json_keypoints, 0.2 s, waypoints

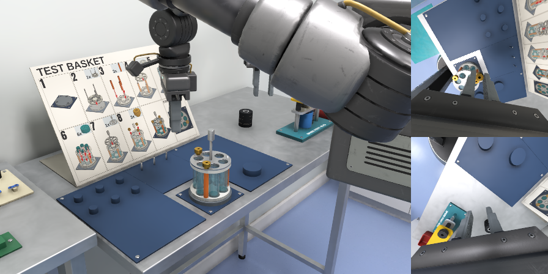R 449 -252 146, 0 0 -100, 76 65 0, 31. L 491 91 153, 0 0 -100, 72 -69 0, 17. Base. Camera -13 726 492, 51 -76 -42, -83 -56 1
{"right": {"points": [448.7, -251.9, 265.8, 429.6, -268.7, 145.8, 468.4, -235.8, 145.8]}, "left": {"points": [491.2, 91.1, 272.9, 504.7, 78.6, 152.9, 478.2, 104.1, 152.9]}, "base": [0.0, 0.0, 0.000]}

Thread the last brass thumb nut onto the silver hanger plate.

{"right": {"points": [448.8, -251.8, 265.6, 429.6, -268.6, 145.6, 468.5, -235.8, 145.6]}, "left": {"points": [479.5, 60.3, 281.1, 491.7, 51.2, 161.1, 466.1, 68.4, 161.2]}}
